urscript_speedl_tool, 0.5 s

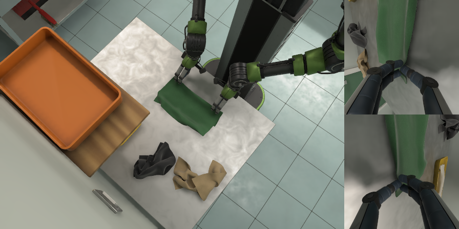R 26 1289 547, -44 74 -50, -49 -67 -56, 0, tips 0 -9 145, 12 2 146, -12 2 146. L 190 1289 406, -44 74 -51, 49 67 56, 0, tips 0 6 146, 12 -5 147, -12 -5 147. Base. Camera 2141, 0 96 28, 100 0 0

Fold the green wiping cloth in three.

speedl(in_tool([0.001, -0.004, -0.004, 0.00, 0.00, 0.00]), a=5) # right
rq_move(255) # right
set_thumb([0.000, -0.025, 0.012]) # right
set_index([0.000, 0.026, 0.011]) # right
set_middle([0.000, 0.024, 0.010]) # right
speedl(in_tool([0.001, 0.002, -0.002, 0.00, 0.00, 0.00]), a=5) # left
rq_move(255) # left
set_thumb([0.000, 0.026, 0.014]) # left
set_index([0.000, -0.024, 0.010]) # left
set_middle([0.000, -0.023, 0.010]) # left
set_base([0.000, 0.000, 0.000])
